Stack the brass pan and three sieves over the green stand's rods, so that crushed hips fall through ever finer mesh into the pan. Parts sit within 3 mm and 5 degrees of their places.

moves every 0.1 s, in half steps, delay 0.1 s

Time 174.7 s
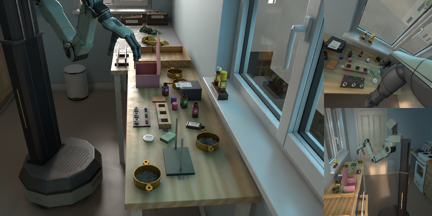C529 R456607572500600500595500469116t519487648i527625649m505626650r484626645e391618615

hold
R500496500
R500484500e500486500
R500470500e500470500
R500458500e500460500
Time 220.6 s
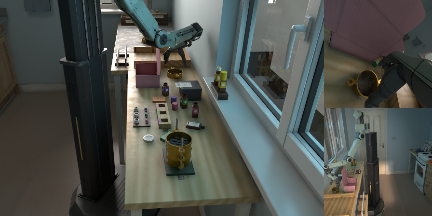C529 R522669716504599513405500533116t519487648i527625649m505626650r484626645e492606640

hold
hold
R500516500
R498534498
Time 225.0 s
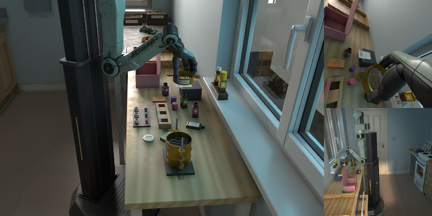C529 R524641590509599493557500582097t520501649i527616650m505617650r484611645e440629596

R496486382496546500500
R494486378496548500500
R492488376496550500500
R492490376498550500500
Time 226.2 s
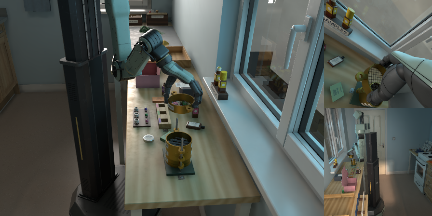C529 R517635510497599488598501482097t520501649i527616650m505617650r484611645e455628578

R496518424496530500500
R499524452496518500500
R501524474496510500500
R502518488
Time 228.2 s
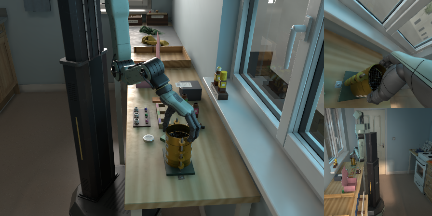C529 R516658492493599486591501459097t519501649i527616650m505617650r484611645e454629580

hold
Rt501512500i500493501m500496500
R500498500t500504500i500498500m500499500
Rt500499500i500501500m500501500
Rr500501500
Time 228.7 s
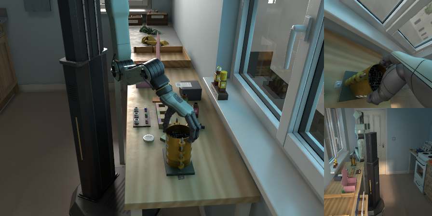C529 R516658491493599486591501459098t519500649i528617650m505617650r484611645e454629580

Rt500499500i500501500m500501500r500502500
Ri500501500m500501500
R500496500t500497500i500503500m500503500r500504500
R500480500t500492500i500506500m500506500r500509500
R500462500t500489499i500506500m500507500r500510500
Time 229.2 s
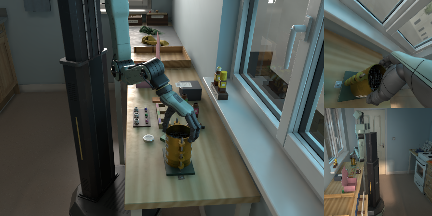C529 R516657491493599486591501459102t519498649i528619650m505619650r484613645e454629580

R492444500r500509500
R482430501500498500500r500506500
R460426497
R438430494
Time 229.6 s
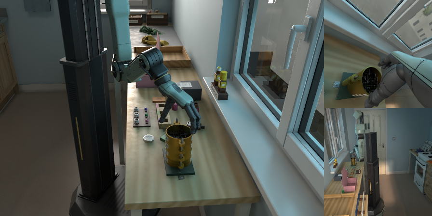C529 R513643491494599485592500460116t519487648i528623650m505626650r484626646e455628575

R436444494502502500500
R446456494
R464470495
R480484497
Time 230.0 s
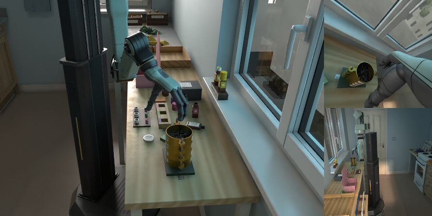C529 R500631490494599486591499459116t519487648i528623650m505626650r484626646e454627570

R492494498
hold
hold
hold
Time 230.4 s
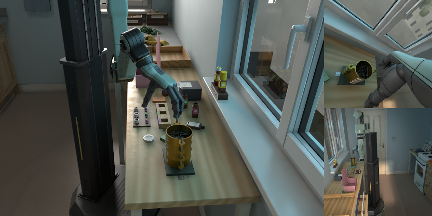C529 R499630490494599486591500459116t519487648i528623650m505626650r484626646e454627570

hold
hold
hold
hold
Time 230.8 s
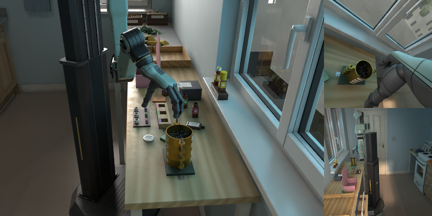C529 R499630490493599486591500459116t519487648i528623650m505626650r484626646e454627569

hold
hold
hold
hold
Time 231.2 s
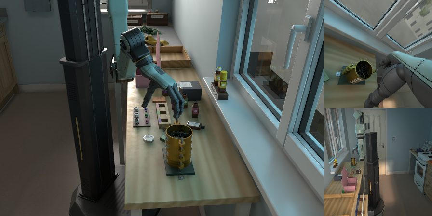C529 R499630490493599486591500459116t519487648i528623650m505626650r484626646e454627569

done
